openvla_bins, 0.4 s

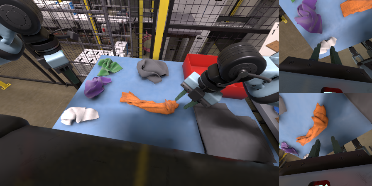R 178 38 388, -25 52 81, 67 70 -25, 36. L -272 -62 383, 1 58 81, 66 61 -44, 31. Base. Head 8 54. Camera 499, 0 -58 -81

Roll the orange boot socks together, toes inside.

77 118 153 133 115 92 78 128 128 128 128 128 128 73 128 128 128 128 128
